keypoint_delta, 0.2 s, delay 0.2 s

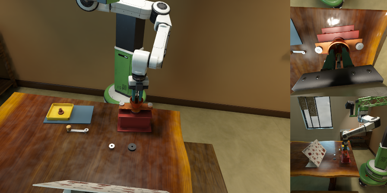R 22 610 769, 0 100 0, 99 0 16, 24. Base. Camera 800, 7 61 79, 99 -11 0

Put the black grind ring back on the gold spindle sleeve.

R500494500492501498508501501 B500500500
